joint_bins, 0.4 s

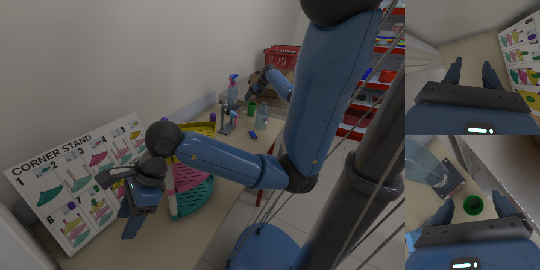R joints 48 9 93 9 -73 163, 451 -575 977, 43 -26 -87, -52 -86 0, 88. L joints 39 -10 128 -12 -90 -159, 345 485 1054, 23 45 -86, 89 -46 0, 48. Torso joints 831. Base. Camera 55 606 1460, 47 -70 -54, -83 -56 0

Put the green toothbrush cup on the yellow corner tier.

128 128 125 128 131 128 240 128 128 128 128 128 128 130 128 128 128 128
